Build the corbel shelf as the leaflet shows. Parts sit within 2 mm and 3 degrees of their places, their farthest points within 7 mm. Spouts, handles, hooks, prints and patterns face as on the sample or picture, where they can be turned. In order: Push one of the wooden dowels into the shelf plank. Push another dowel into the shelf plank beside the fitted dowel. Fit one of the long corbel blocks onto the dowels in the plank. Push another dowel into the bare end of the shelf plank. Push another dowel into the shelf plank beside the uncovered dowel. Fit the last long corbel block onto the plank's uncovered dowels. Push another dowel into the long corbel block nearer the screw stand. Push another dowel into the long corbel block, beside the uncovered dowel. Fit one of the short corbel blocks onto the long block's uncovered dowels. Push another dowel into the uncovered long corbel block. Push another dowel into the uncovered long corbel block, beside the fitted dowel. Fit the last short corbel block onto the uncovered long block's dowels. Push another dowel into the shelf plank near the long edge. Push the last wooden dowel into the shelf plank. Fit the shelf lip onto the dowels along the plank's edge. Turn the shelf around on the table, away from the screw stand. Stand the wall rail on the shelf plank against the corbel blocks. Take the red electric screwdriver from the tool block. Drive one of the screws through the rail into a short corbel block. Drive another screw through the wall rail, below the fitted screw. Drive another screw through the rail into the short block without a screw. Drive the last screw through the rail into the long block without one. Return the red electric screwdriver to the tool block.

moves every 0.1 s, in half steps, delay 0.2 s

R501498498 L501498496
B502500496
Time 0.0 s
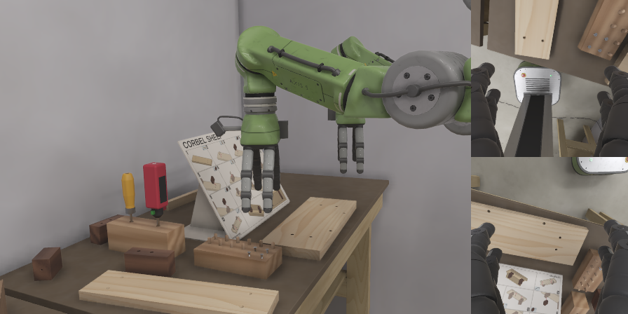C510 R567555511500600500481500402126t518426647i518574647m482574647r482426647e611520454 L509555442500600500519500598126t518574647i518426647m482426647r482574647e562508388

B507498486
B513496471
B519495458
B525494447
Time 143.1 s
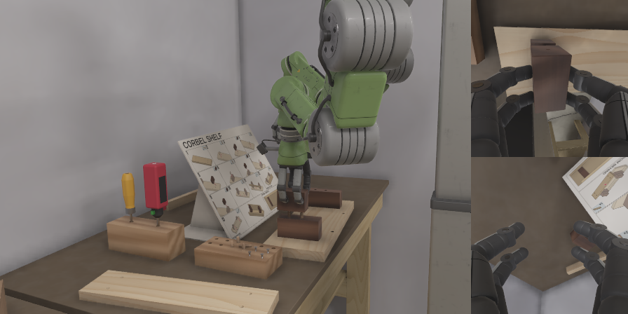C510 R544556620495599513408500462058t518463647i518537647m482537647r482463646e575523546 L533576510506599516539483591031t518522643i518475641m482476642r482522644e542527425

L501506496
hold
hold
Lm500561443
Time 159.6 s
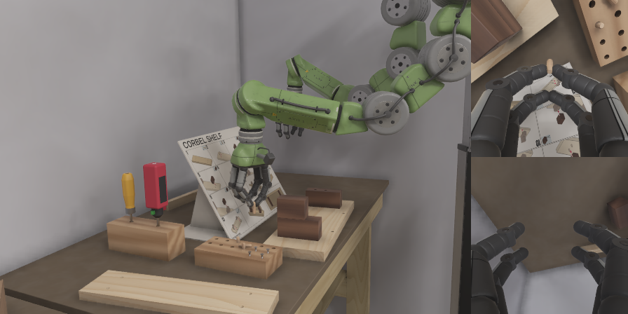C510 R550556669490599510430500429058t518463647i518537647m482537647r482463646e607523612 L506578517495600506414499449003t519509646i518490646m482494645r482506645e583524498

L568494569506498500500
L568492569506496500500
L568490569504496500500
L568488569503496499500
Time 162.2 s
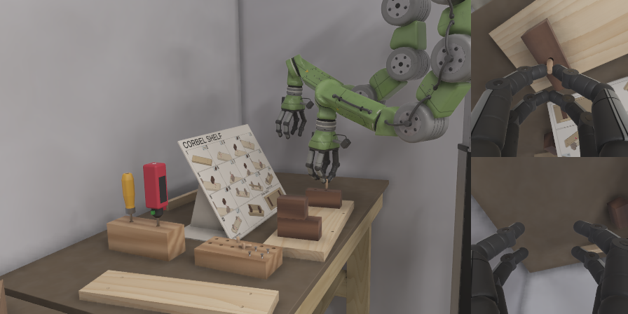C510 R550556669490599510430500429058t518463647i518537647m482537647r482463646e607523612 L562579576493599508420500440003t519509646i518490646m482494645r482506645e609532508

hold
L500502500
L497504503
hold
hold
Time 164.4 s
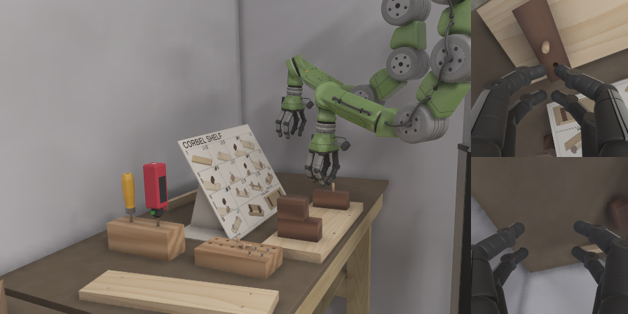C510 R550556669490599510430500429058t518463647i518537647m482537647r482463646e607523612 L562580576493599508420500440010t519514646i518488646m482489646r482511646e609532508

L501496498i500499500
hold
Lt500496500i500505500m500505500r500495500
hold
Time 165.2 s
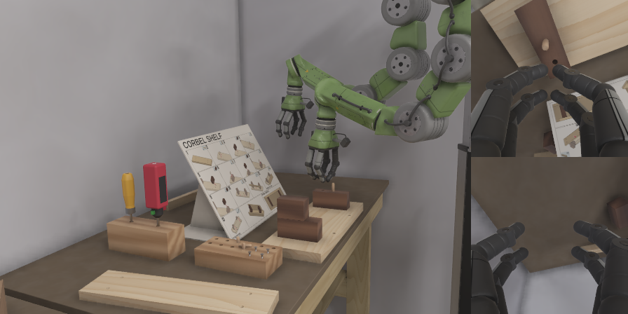C510 R550556669490599510430500429058t518463647i518537647m482537647r482463646e607523612 L562579576493599508420500440004t519510646i518491647m482491647r482509647e609531508

L503504499t500494497i500509496m500509496r500490496
L503514499t500476486i500534478m500534478r500465477
L501520498t500468478i500543465m500544465r500456464
L501520496t500475484i500535475m500536474r500463474
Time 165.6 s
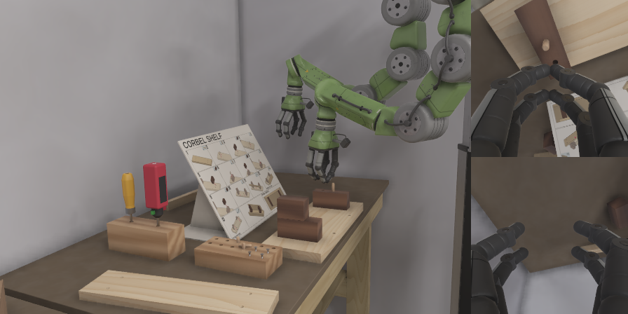C510 R550556669490599510430500429058t518463647i518537647m482537647r482463646e607523612 L562579576493599508420500440000t519507647i518495647m482494647r482506647e609532508

L501518498t500482489i500526483m500527482r500473482
L501518498t500489494i500517491m500518490r500482490
L501514498t500497498i500507497m500507496r500492496
Lt500500499i500502499m500503498r500497498
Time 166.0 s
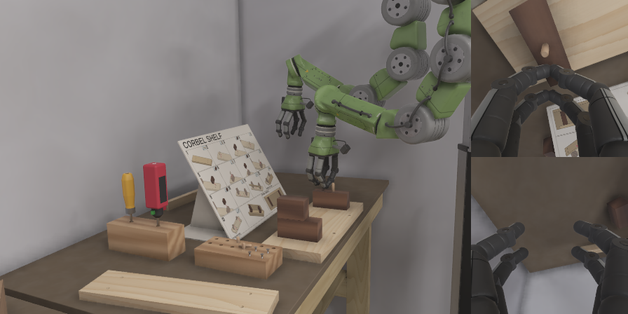C510 R550556669490599510430500429058t518463647i518537647m482537647r482463646e607523612 L562584576493599508420500440000t519505646i518496646m482495646r482505647e609532508

Lt500479486i500530479m500531478r500468477
Lt500461467i500548448m500550446r500450445
Lt500454451i500552424m500554423r500447422
Lt499457458i500551434m500552433r500448432
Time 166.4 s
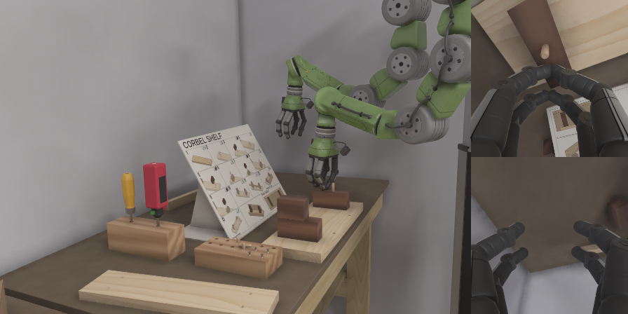C510 R550556669490599510430500429058t518463647i518537647m482537647r482463646e607523612 L562585576493599508420500440000t519506645i518496645m482495645r482504646e609532508

L503498499t499474482i500536470m500538469r500463468
L503486499t499502500i500502498m500503498r500497497
L503472497t500513504i500487503m500487504r500513503
L501472496
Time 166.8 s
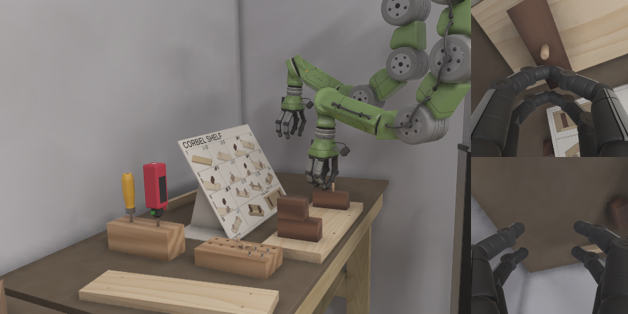C510 R549556669490599510430500429058t518463647i518537647m482537647r482463646e607523612 L562585576493599508420500440000t518504643i518496644m482496643r482505644e609533508

Lt500508503i500489503m500490503r500510503
Lt500503501
Lr500501500
hold
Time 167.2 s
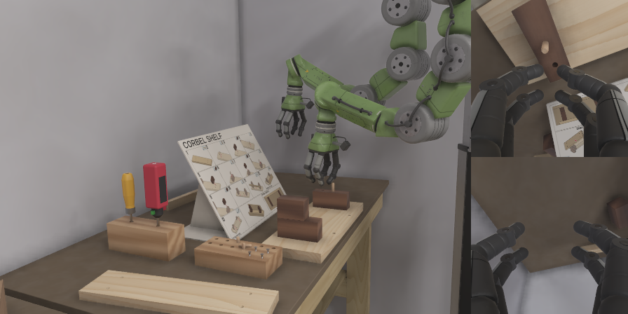C510 R550556669490599510430500429058t518463647i518537647m482537647r482463646e607523612 L562581576493599508420500440017t518516647i518484646m482484647r482516647e609532508

hold
L522498483t500497499i500504499m500504499r500496499
L537494469t500490496i500515494m500515494r500485494
L529490475t500496499i500506498m500506498r500495498
L511486489t500490496i500515493m500516493r500485493
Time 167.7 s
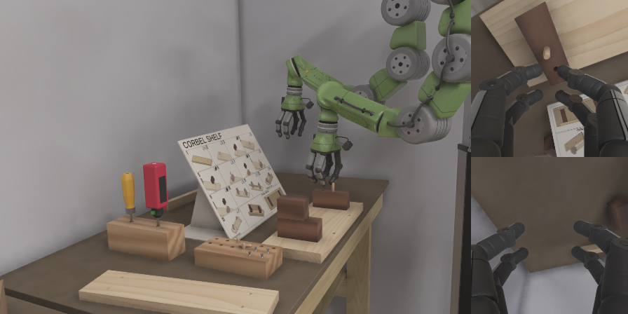C510 R549556669490599510430500429058t518463647i518537647m482537647r482463646e607523612 L564581574493599508420500440014t518515646i518485646m482486646r482515646e610532507

L503488499t500505502i500493503m500493503r500507503
Lt500505502m500492503
Li500491504
Lt500500502i500499502m500500502r500501502
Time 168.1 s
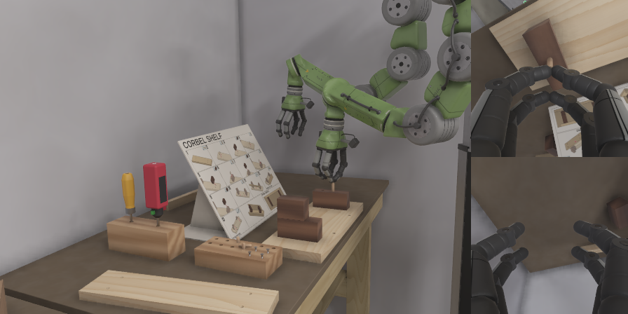C510 R550556669490599510430500429058t518463647i518537647m482537647r482463646e607523612 L567578572493599509420500440002t518510645i518493644m482492644r482508644e612533504

Lt500496501i500504501m500504501r500497501
Lm500505500r500496500
Lt500494500i500506500m500506500r500495500
Lt500494500i500506500m500506500r500495500
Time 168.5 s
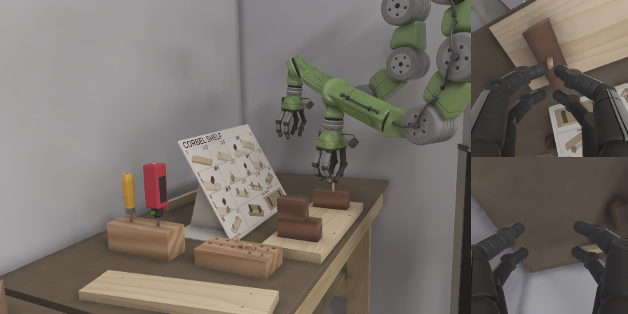C510 R550556669490599510430500429058t518463647i518537647m482537647r482463646e607523612 L567578572493599508420500440007t518512647i518489647m482489647r482512647e612532504

L501500498t500494500i500505500m500505500r500495500
L501502498t500494497i500509496m500509496r500492496
L501508498t500486493i500521489m500520489r500480490
L501518496t500491496i500513494m500513494r500487495
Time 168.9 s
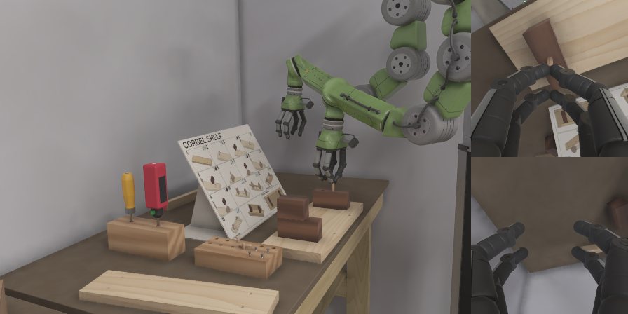C510 R550556669490599510430500429058t518463647i518537647m482537647r482463646e607523612 L567579572493599508420500440000t518506647i518493648m482494648r482508647e612532504

L501522496t500494498i500510496m500509496r500491497
L501524496
L501528496r500491496
L501530496
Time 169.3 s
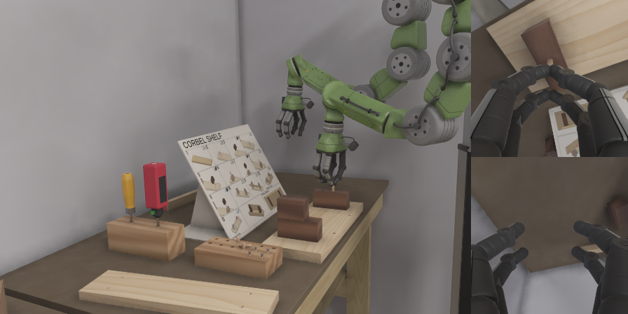C510 R550556669490599510430500429058t518463647i518537647m482537647r482463646e607523612 L566581572493599508420500440000t518505646i518494647m482495647r482506647e612533504

hold
L505520491m500510496
Lt500494497i500510496m500511495r500490495
Lt500493496i500512495m500513494r500488494
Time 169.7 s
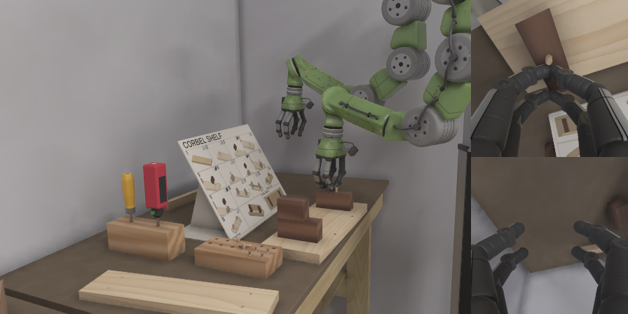C510 R550556669490599510430500429058t518463647i518537647m482537647r482463646e607523612 L566585572494599508420500440000t518504646i518495646m482495647r482506647e612533504

L503506497
L503502497t500496497i500507496m500507495r500493496
L501498498t500504499i500496499m500497498r500503499
L501484498t500510500i500489500m500490500r500510500
L501472496t500510501m500489501
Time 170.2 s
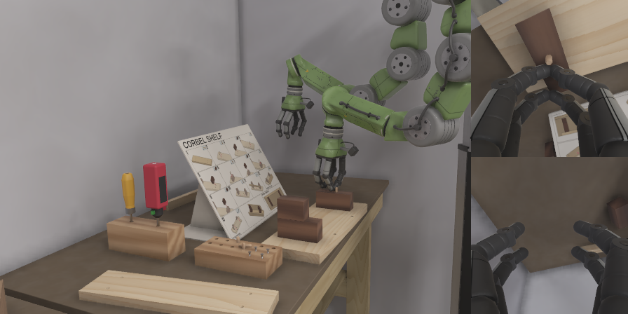C510 R550556669490599510430500429058t518463647i518537647m482537647r482463646e607523612 L566584572493599508420500440000t518506646i518495646m482495647r482506646e613533503

L504480495r500508501
L503492497
Li500498500
hold
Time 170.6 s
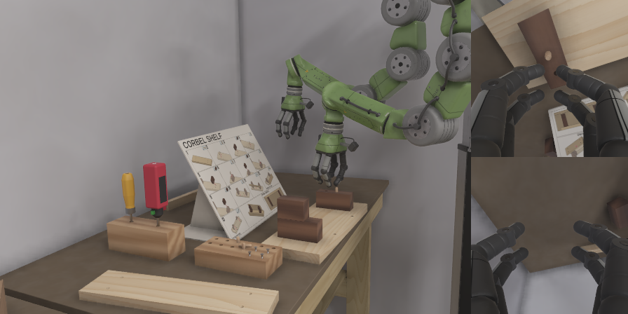C510 R549556669490599510430500429058t518463647i518537647m482537647r482463646e607523612 L566581572493599508420500440013t518515647i518486646m482486647r482514646e613533503

hold
L501494498
L503486499
L503476499
L498466495500496500500
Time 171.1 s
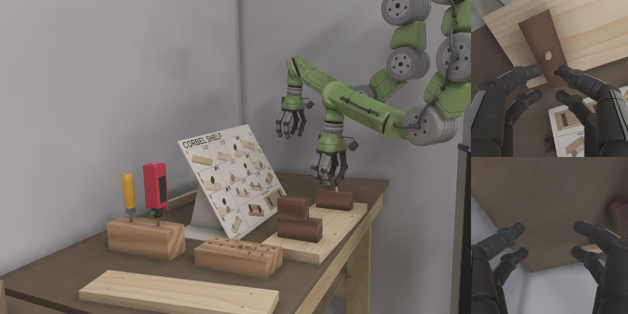C510 R550556669490599510430500429058t518463647i518537647m482537647r482463646e607523612 L566580572493599508420500440017t518517647i518484646m482483647r482516647e612533504

L477454476501478496500
L455450455504456495500
L442470439504440495500
L436492431506434496500
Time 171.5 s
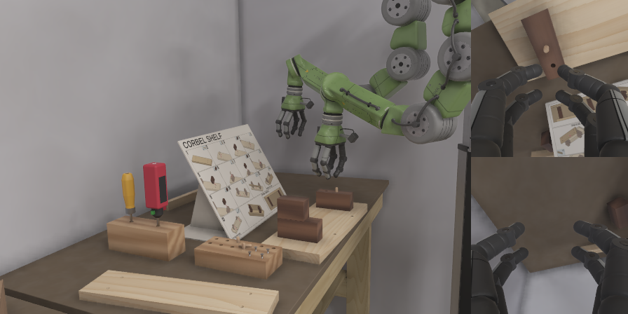C510 R550556669490599510430500429058t518463647i518537647m482537647r482463646e607523612 L564573570494599509424501435017t518517647i518483646m482483647r482516647e611531504

L435502424506432500500
L438502421505432504500
L444498417506432507500
L445494415507432509500
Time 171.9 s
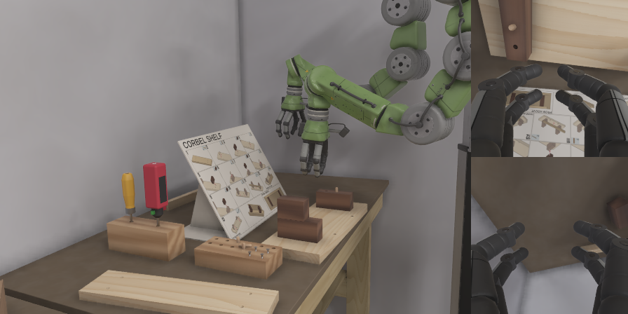C510 R549556669490599510430500429058t518463647i518537647m482537647r482463646e607523612 L551570556492599510463506407017t518517647i518483646m482483647r482516647e610532501

L441488413505432508500
L438482414504432506500
L434478419501430503500
L432480425499430497500
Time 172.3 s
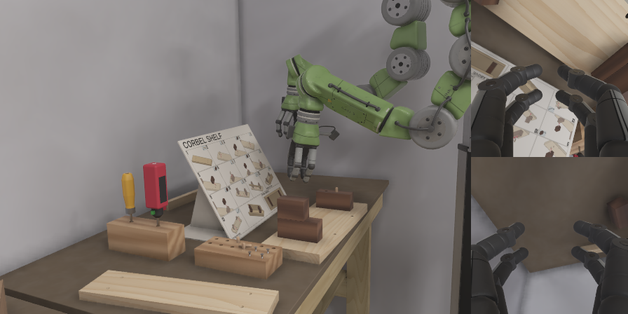C510 R550556669490599510430500429058t518463647i518537647m482537647r482463646e607523612 L537568538483598509512511401017t518517647i518483646m482483647r482516647e611533497

L432488425496432494500
L436500422491434490500
L440516415489436489500
L444528406489436489500
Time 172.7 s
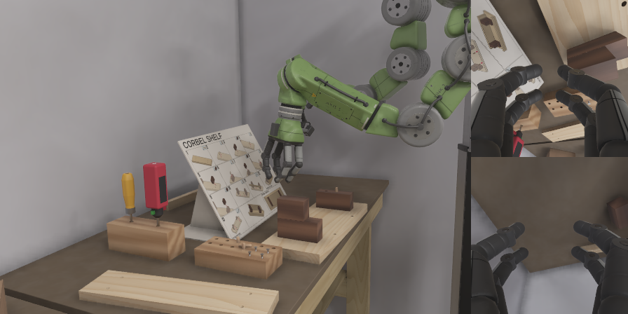C510 R550556669490599510430500429058t518463647i518537647m482537647r482463646e607523612 L523565521482598499560510421017t518517647i518483646m482483647r482516647e602532498

L449538399489436494500
L452544396490440498500
L454548397491444501500
L458550403494448504500
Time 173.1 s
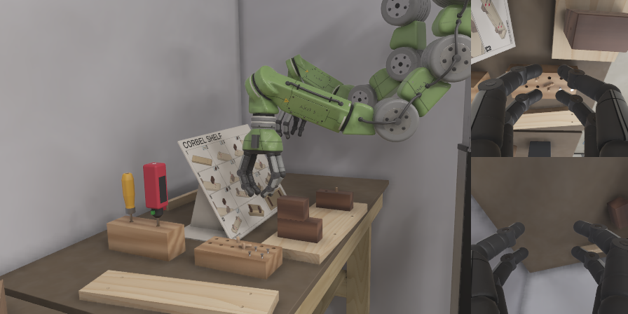C510 R549556669490599510430500429058t518463647i518537647m482537647r482463646e607523612 L510571501494599486591499458017t518517647i518483646m482483647r482516647e588528497

L469554424496462505500
L480552452496476505500
L491540477499488504500
L500524494
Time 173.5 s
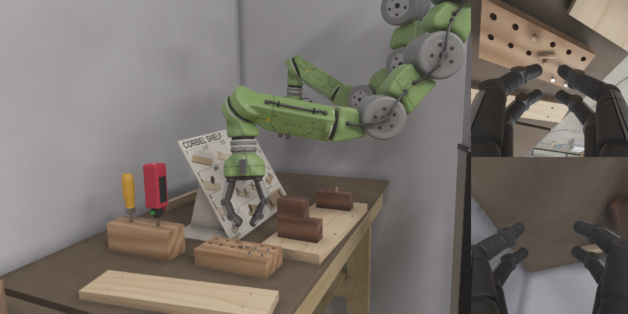C510 R549556668490599510430500429058t518463647i518537647m482537647r482463646e607523612 L501582481500598480600499495018t518517647i518483646m482483647r482516647e578526492

L504510501
hold
L502500501
hold
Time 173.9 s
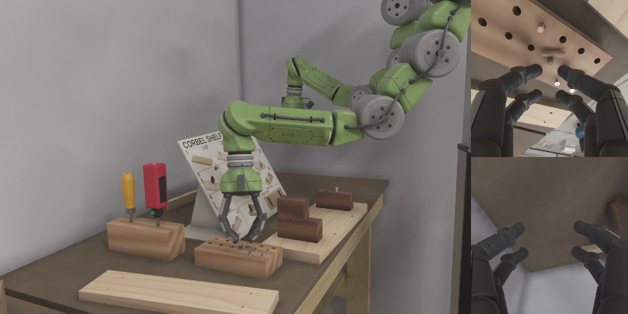C510 R550556669490599510430500429058t518463647i518537647m482537647r482463646e607523612 L500588478500598480600500501018t518517647i518483646m482483647r482516647e577526491

hold
hold
L502498501
hold
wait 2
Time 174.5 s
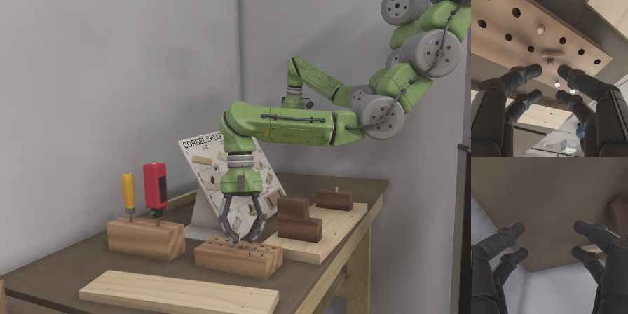C510 R549556669490599510430500429058t518463647i518537647m482537647r482463646e607523612 L500588478500598480600500500018t518517647i518483646m482483647r482516647e577526491

L503504499
L503510497
L503516497
L503518497
L503516499
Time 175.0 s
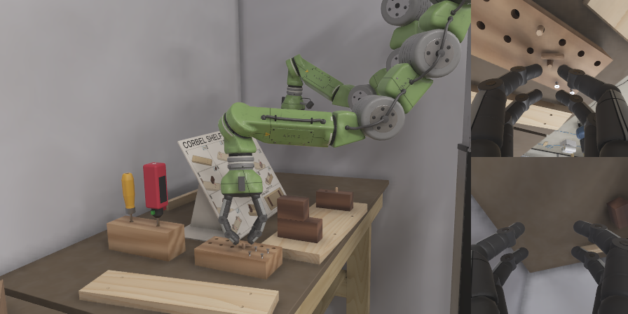C510 R550556669490599510430500429058t518463647i518537647m482537647r482463646e607523612 L500589478500598480600500500018t518517647i518483646m482483647r482516647e577526491

L503510499
L503504499
hold
hold
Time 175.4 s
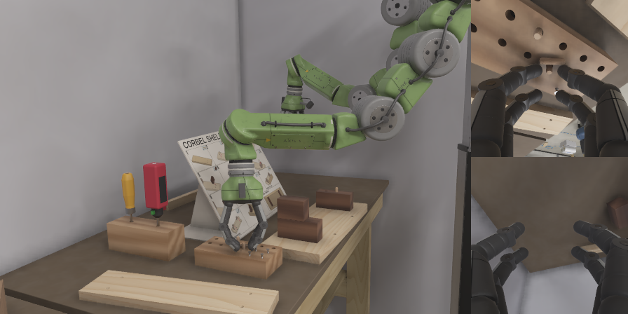C510 R550556669490599510430500429058t518463647i518537647m482537647r482463646e607523612 L500593478500598480600500500017t518517647i518483646m482483647r482516647e577526491

hold
Lt501500499
Lt501494500i500504500m500506500r500495500
Lt500495500
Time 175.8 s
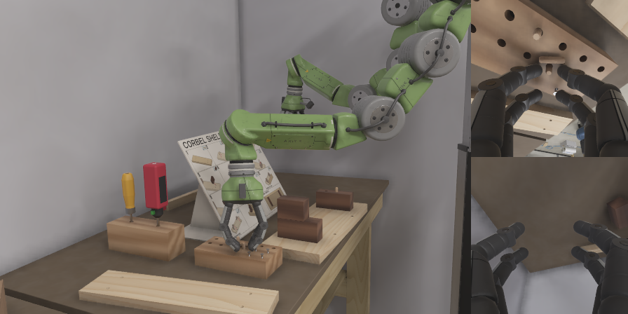C510 R550556669490599510430500429058t518463647i518537647m482537647r482463646e607523612 L500593478500598480600500500017t518516647i518483646m482483647r482516647e577526491

Li500504500m500506499r500495500
Lt500495500i500505500m500506499r500500499
Lt500495500m500506500
Lt500495500i500505500m500505500
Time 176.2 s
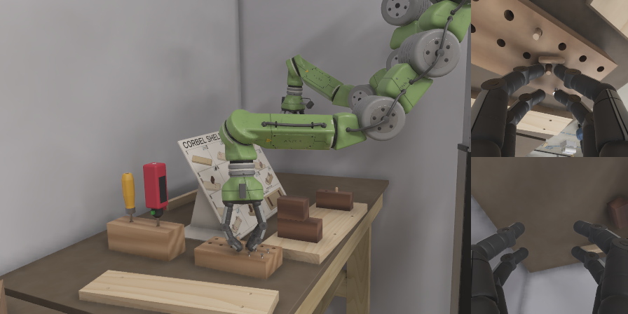C510 R550556669490599510430500429058t518463647i518537647m482537647r482463646e607523612 L500593478500598480600500500009t518512647i518487646m482488647r482514647e577527491

Lt500500499i500500499m500505500r500501500
Lt500496498i500505498m500503498r500495499
Lt500493497i500510496m500507496r500490497
Lt500490496i500515494m500510494r500486495
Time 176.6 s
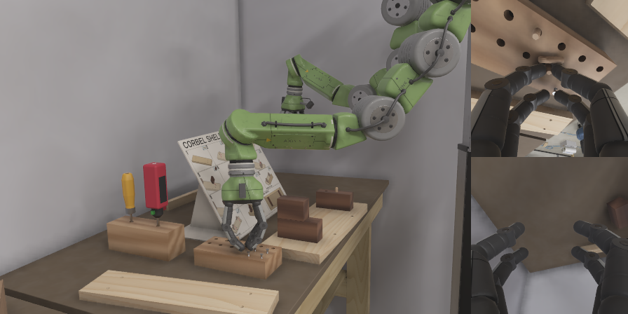C510 R550556669490599510430500429058t518463647i518537647m482537647r482463646e607523612 L500592478500598480600500500005t518509647i518488647m482494647r482514646e577526491

hold
hold
L503498499t500493497i500510496m500504498r500495498
L503494499t500496499i500506498m500501500r500498500
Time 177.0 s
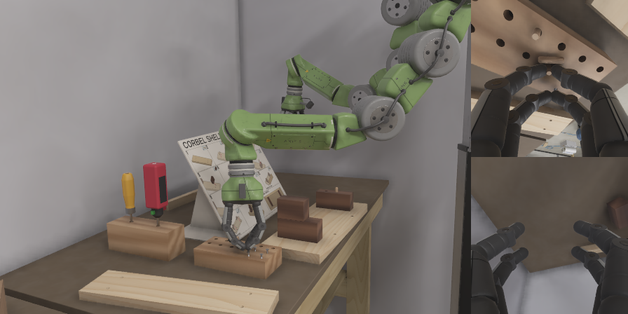C510 R550556669490599510430500429058t518463647i518537647m482537647r482463646e607523612 L500593478500598480600500500003t518508646i518489646m482497644r482509645e577527491

L501484498
L501474498t500495498r500498499
L505460510498506499500
L509442533498514499500
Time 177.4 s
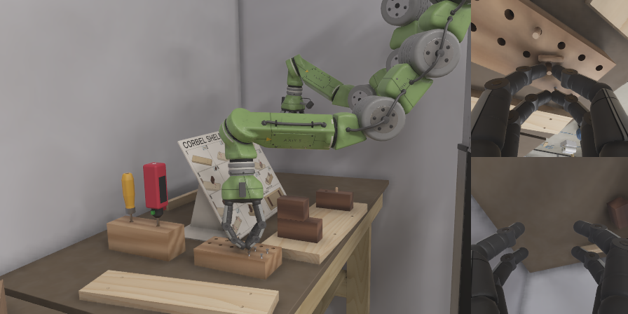C510 R549556669490599510430500429058t518463647i518537647m482537647r482463646e607523612 L500591478500598480600500500004t518509647i518489647m482496645r482510646e578526491

L513436556500522500500i500508497r500497499
L519448574500530500500t500494497i500509496m500504498r500496498
L526460585501534498500t500493497i500511496m500506497r500494498
L533468587502532494500t500492497i500512495m500507497r500493497
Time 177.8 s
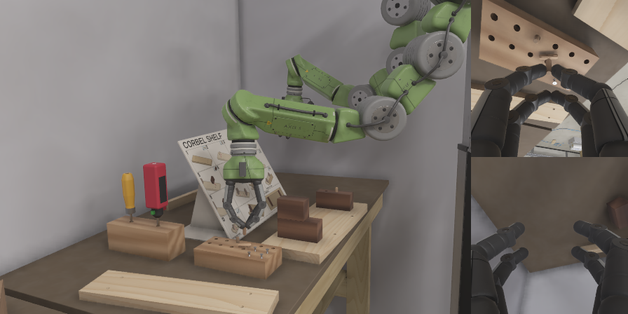C510 R550556668490599510430500429058t518463647i518537647m482537647r482463646e607523612 L501580484498598479600500490004t518509647i518489647m482496645r482509645e580527494

L538474585502530494500t500491496i500513494m500508496r500492496
L545478584505528493500i500514494m500509496r500491496
L550480583506528496500
L555484581505530498500t500491496
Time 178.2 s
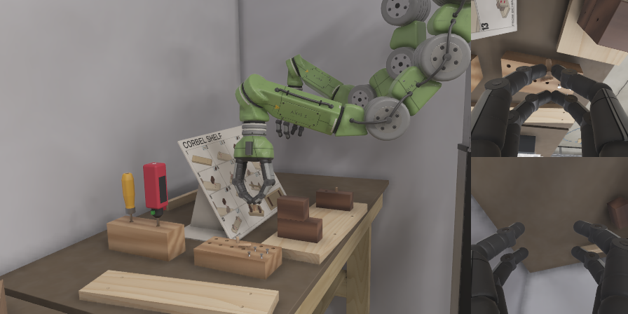C510 R550556669490599510430500429058t518463647i518537647m482537647r482463646e607523612 L508573503494598480594499467003t518508647i518489647m482497645r482509645e585528499

L558490578504532500500
L563494577504536501500
L563496575501536503500
L566500574501536503500
